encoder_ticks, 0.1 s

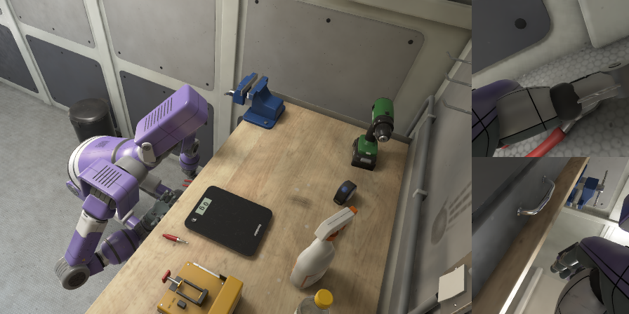R joints 38 51 -62 138 -150 -72 22, 336 -128 726, 40 -39 83, 11 92 38, 96, tips 15 -13 123, 21 105 125, 4 106 125, -13 107 122. L joints 36 38 -85 33 -12 -16 -153, 59 468 32, 7 -25 -97, 28 -92 26, 95, tips 122 -9 45, 22 -118 119, 4 -122 122, -14 -117 118. Torso joints 25. Camera 808 -608 1693, -28 63 -72, 89 46 6
2483,2627,1341,3622,346,1231,2299,96,15,-13,123,21,105,125,4,106,125,-13,107,122,2455,2480,1077,2423,1906,1866,311,95,122,-9,45,22,-118,119,4,-122,122,-14,-117,118,25

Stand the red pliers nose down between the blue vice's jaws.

2483,2627,1341,3622,346,1231,2298,96,15,-13,123,21,105,124,4,105,125,-13,106,122,2458,2464,1076,2395,1906,1876,311,96,122,-9,44,22,-119,118,4,-122,122,-14,-117,118,25
